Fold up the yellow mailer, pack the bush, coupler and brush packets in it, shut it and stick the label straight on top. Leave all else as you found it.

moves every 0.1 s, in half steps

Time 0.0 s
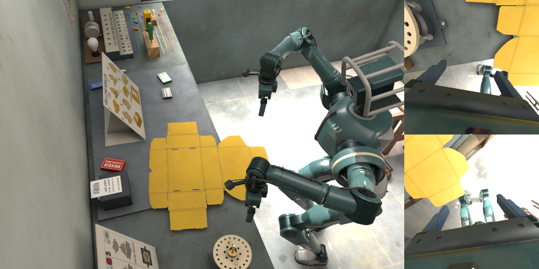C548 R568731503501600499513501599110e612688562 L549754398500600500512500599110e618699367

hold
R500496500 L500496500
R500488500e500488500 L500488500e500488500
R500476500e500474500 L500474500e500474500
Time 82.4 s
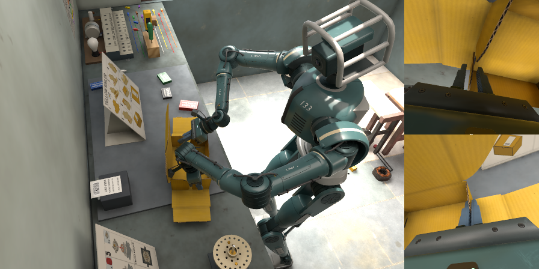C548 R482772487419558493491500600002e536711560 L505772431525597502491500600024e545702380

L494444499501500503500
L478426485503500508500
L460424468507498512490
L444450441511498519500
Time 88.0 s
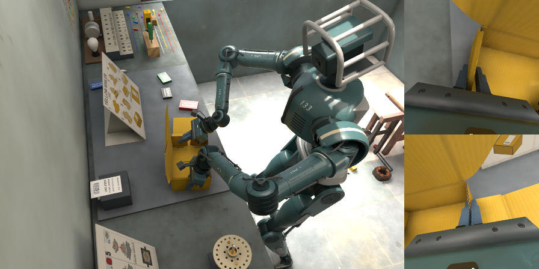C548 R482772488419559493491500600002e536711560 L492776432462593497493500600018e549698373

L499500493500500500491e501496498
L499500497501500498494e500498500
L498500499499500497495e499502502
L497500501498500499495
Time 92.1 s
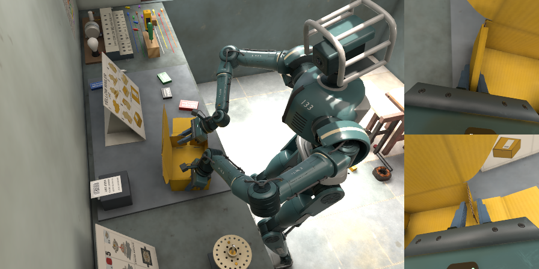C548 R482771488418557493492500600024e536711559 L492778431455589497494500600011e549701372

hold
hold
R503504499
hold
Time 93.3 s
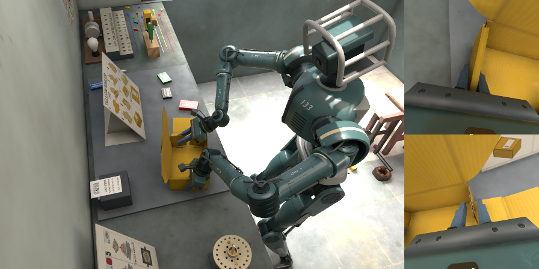C548 R481771488418557493492500600024e536711560 L491778432456590499494499600015e549701372

L500538496
L500544496497500505485
hold
hold
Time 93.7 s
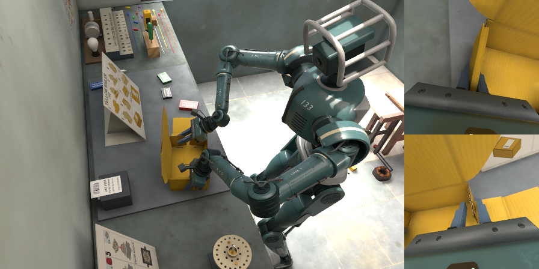C548 R481771488418557493492500600024e536711560 L491778432456590499494498600012e549701372

hold
hold
hold
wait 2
L501546498500500504509
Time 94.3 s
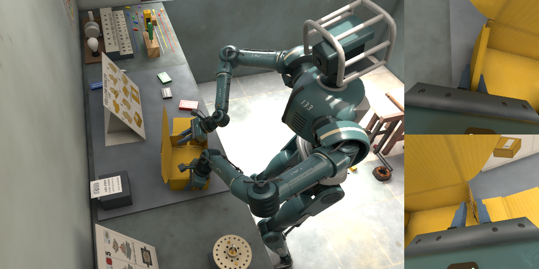C548 R481771488418557493492500600024e536711560 L491778431456590498494499600009e549701372

L501548498
hold
hold
hold
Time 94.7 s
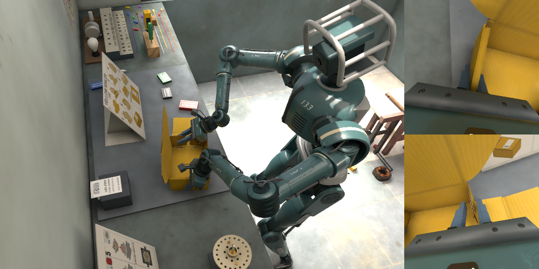C548 R481771488418557493492500600024e536711560 L491779431457590498494499600010e549701372

hold
hold
hold
L501546498499500506500
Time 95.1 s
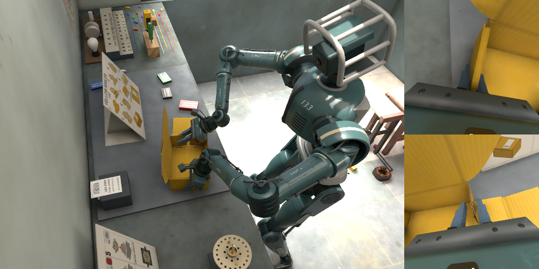C548 R481771488418557493492500600024e536711560 L491779431457590498494499600010e549701372

hold
hold
hold
hold
hold
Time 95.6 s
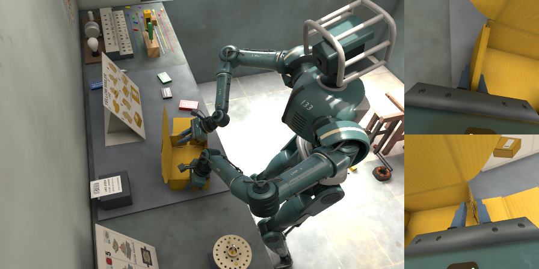C548 R481771488418557493492500600024e536711560 L491779431457590498494499600010e549701372

R497474501
R501444507499500497500
R519436535493498486500e522450557
R536450570488496470490e549444594
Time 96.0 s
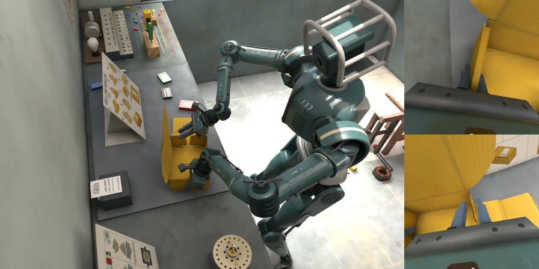C548 R484762491421560492491502600024e538705565 L491779431457590498493499600010e549701372

R528472601483494461500e577446618
R511492618481492456500e591454611 Le502526501
R497506620480492453500
R490512617479494455500 L499546497
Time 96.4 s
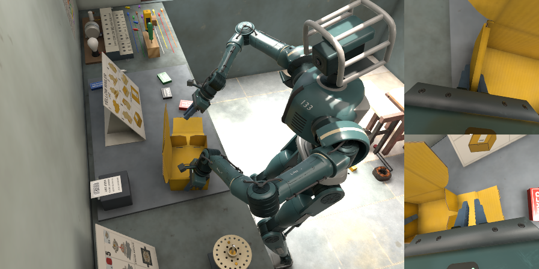C548 R488758514443579479489518598014e556695587 L491779431457590498494500600010e549702372

R488536607478494457500e554510541
R490566592479492455500e526528519
R493582558483492457500
R494578517485494462486
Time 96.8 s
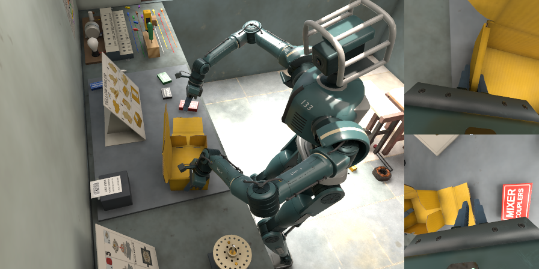C548 R487769533471588464494536593014e562699592 L491779431457590498494500600010e549702372

R497568450487496476500
R502558397489498490500
R503542389492498498500e452518456
R509530387490496498500 L498546504501502507509
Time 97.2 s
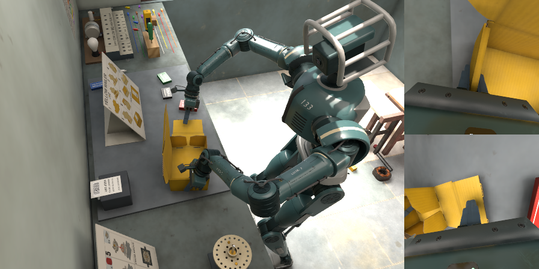C548 R488780518481588456495544590000e553705584 L491779431457590498493500600010e549702372

R499508446489500499500
R500496476483500499500 L499546502499500506500
R499482484477500498500
R498468481475500497512
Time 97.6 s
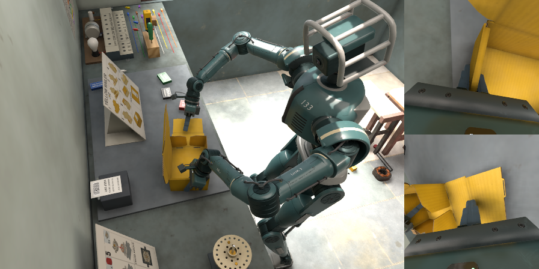C548 R489779510481582446496554584000e552707583 L491779431457590498493499600010e549702372

R496464480475500497500
R497466479475500497520
R497474474478500499500
R497476470483500499513
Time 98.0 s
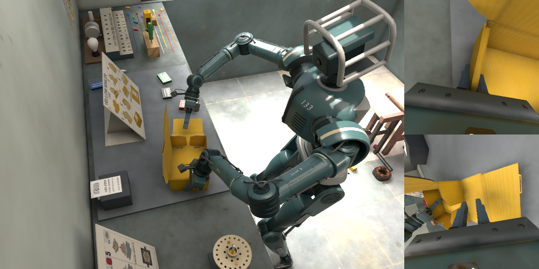C548 R489771505482572433497568574020e555709585 L491779431457590498493499600010e549702372

R498480466
R497482468496500498513
R496482465500500500500e484484488
R496482465504500500510
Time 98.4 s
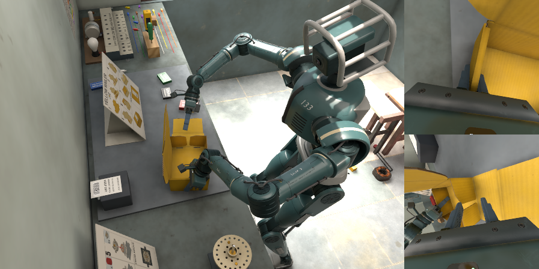C548 R489766498482569430497571571042e553708583 L491779431457590498493499600010e549702372

R497484463513498500500
R497490463522500499506
R498496462528500502500
R500500462530500501504
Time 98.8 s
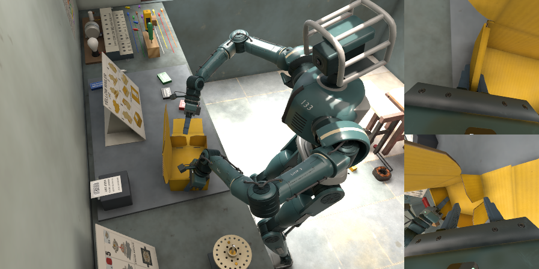C548 R489763491481578440496560580054e546701577 L491779431457590498493499600010e549702372

R498506466535500501500
R497510468541500502500e455452430
R495510478530502501500
hold
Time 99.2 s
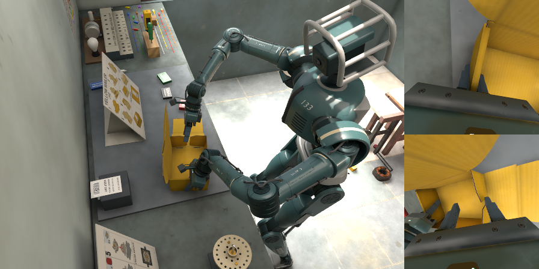C548 R490764484481590460495540592058e538693565 L491779431457590498493499600010e549702372

hold
hold
hold
hold
R494506499
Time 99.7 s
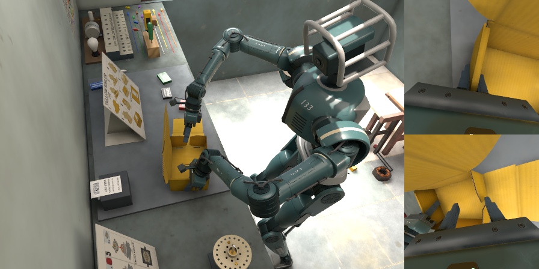C548 R490764484480591462496538593058e538692565 L491779431457590498493499600010e549702372

R491506500
R491506500
hold
hold
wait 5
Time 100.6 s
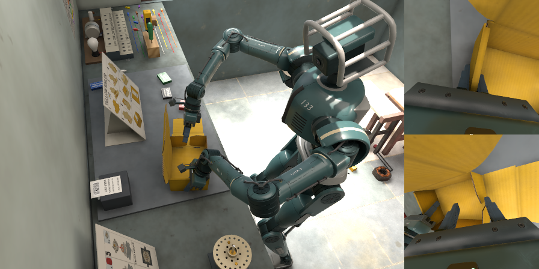C548 R489764484480591462496538593058e538693565 L491779431457590498493499600010e549702372

hold
hold
hold
hold
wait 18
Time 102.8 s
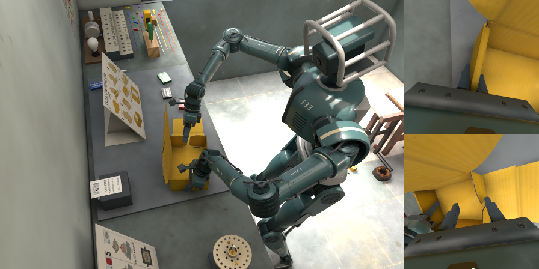C548 R489764484480591462496538593058e538693565 L491779431457590498493499600010e549702372

R494484517503500499500
R495466540506500501460
R496470571509500500460
R497490596512500499460e538488555
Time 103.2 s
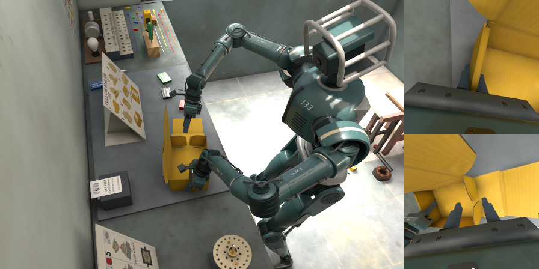C548 R489759495480592467496533594041e541690570 L491779431457590498493499600010e549702372

R497508611512500499460e542496557
R498518612512500499463e546498557
R493530609512500499500e541508548
R488538607512500499500e537510539
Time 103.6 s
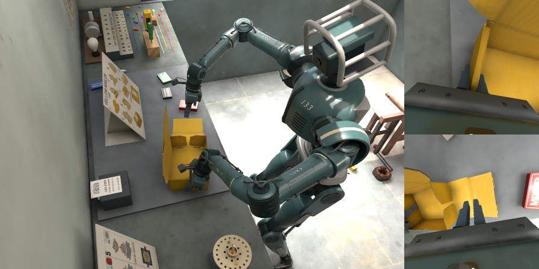C548 R489762518480594474496526597005e550690582 L491779431457590498493499600010e549702372

R481552602513500500500
R478560589511500501500
R484558559509500500500
R491548524507500499500
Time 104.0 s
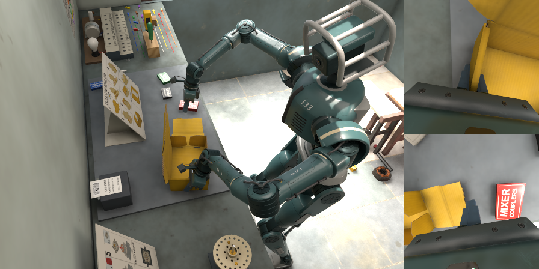C548 R487773534480596481495519598000e555694586 L491779431457590498493499600010e549702372

R494528504
hold
hold
hold
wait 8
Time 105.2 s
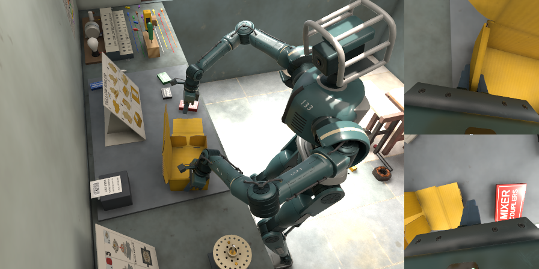C548 R487775534480596482495518598000e554695585 L491779431457590498493499600010e549702372

hold
hold
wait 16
R499518497
R503530495500502500500
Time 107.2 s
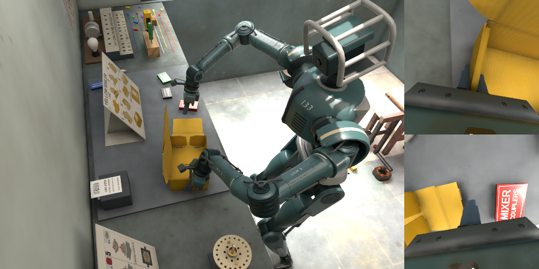C548 R488777534480596482496517598000e554695585 L491779431457590498493499600010e549702372

R502532492498502499500
R499526493496500498500
R495516491496500498500
R495510487496500500500
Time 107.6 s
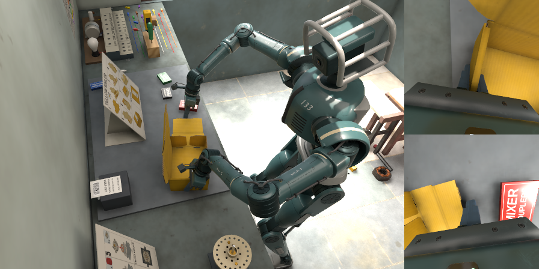C548 R488780532480596480496520598000e553698585 L491779431457590498493499600010e549702372

R497506483494500499500
R498502481490500498500
R496496485487500499500
R495490491487500499500
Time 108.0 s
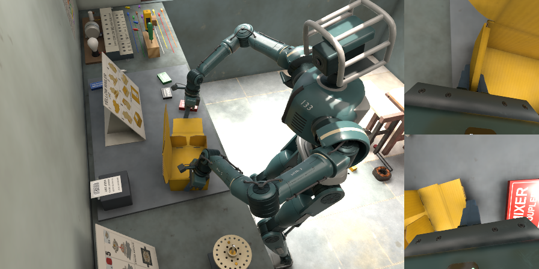C548 R488780529480594473497527596000e553699585 L491779431457590498493499600010e549702372

R496482489486500498500e507492508
R497480488485500499500e511494510
R496482480485500499500
R498484477487500499500
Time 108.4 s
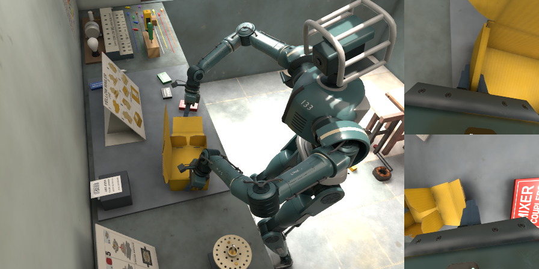C548 R488775527480591464496536593000e555698587 L491779431457590498493499600010e549702372

R496492480492500498500
hold
hold
R496506498
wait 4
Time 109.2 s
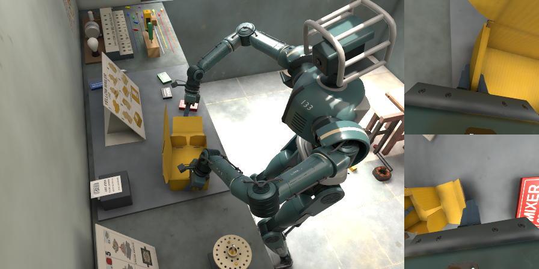C548 R488774525480590461497539592000e555698587 L491779431457590498493499600010e549702372

hold
R492520474494500499500
R489534448489500499500
R491538434490500498500
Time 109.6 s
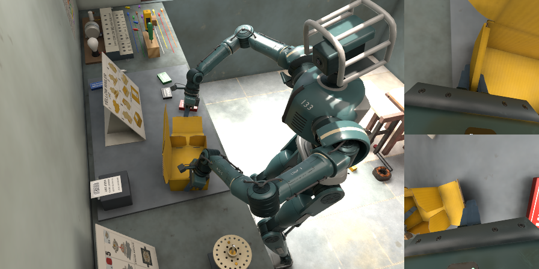C548 R487776520480588457497543590000e554700585 L491779431457590497493499600010e549702372

R496538428492498498500
R498540437490498498500
R491502472485500499500
R496474480477500498500e509506509
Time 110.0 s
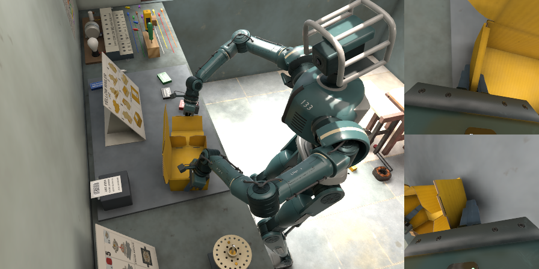C548 R488779511481584449497552586000e551704582 L491779431457590497493499600010e549702372

R497464474472500498512e514506513
R497462470472500498500e511512510
R495468469474500499520e508514506
R497474463478500499500
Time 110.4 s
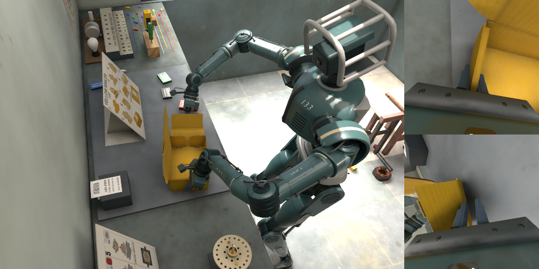C548 R488770506482573434497567575020e553706584 L491779431457590498493499600010e549702372

R495480463485500499512
R495482463491500500500
R496480465496500500513
R496478465500500500500
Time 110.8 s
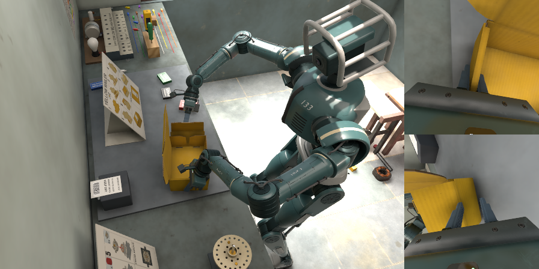C548 R488766499482569430497571571041e552706583 L491779431457590499493498600010e549702372

R495478464504500500510
R495482463513502500500
R500490462524500500506
R498494462529500500500e463446456 Le501526503
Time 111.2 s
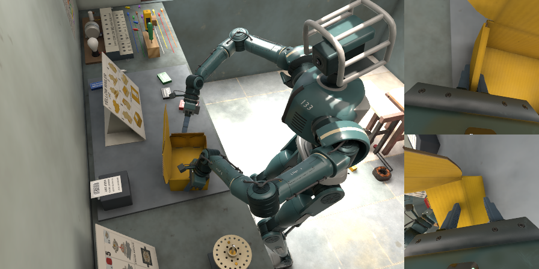C548 R488762491481577439497561579054e547700578 L491779431457590498493499600010e549702372

R497500463530500501504
R497508463536500499500
R498512466540500499500
R497512479529500500500
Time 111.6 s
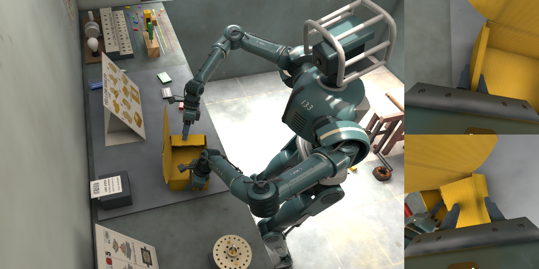C548 R489762484481590460496540592058e539689566 L491779431457590498493499600010e549702372

hold
hold
hold
hold
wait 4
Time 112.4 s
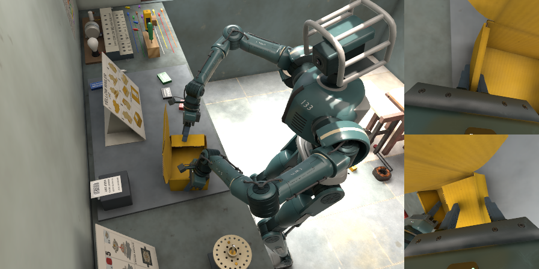C548 R489762484480590462496538592058e537688563 L491779431457590498493499600010e549702372

R495522497521502503496
R494538495540502510489
R493550497544502514500e473476421
R493556506540502514493e478488428
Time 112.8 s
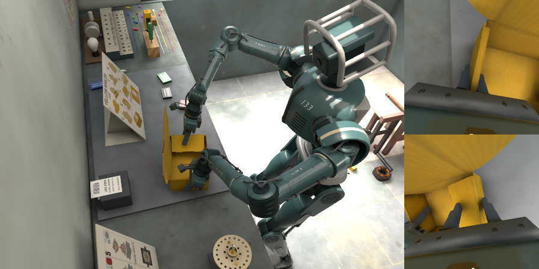C548 R488768483474595482496517598047e534684553 L491779431457590498493499600010e549702372

R495556506531502514500
R496550503521502512496
R496536503511500510500e494516484
R496526503504500506490
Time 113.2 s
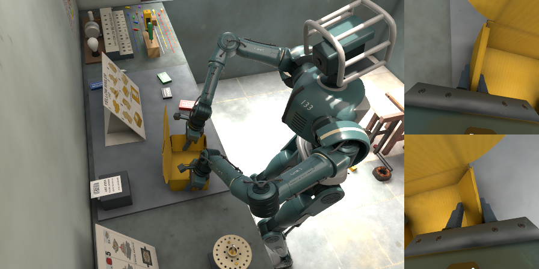C548 R488776484466594498496500600038e531686544 L491779431457590498493499600010e549702372

R496514509500500504486
R496508509499500502490
R497508512500500500490
R496506514500500500490
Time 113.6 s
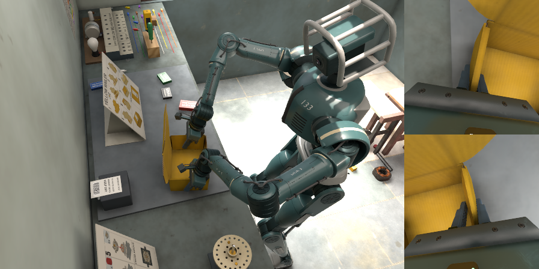C548 R488778486462593498496500600020e531686546 L491779431457590498493499600010e549702372

R495504511500500500490
R495504506501500498491
R494502504501500498493
R495502502500500500495
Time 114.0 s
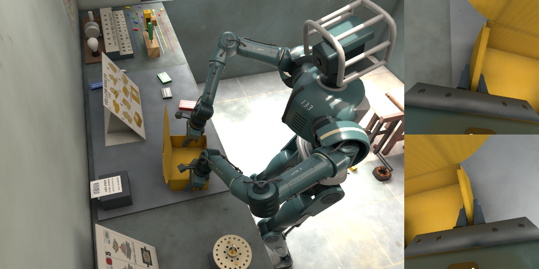C548 R488778488462593498495500600009e531686547 L491779431457590498493499600010e549702372

R496502500500502500495
hold
hold
R494502499
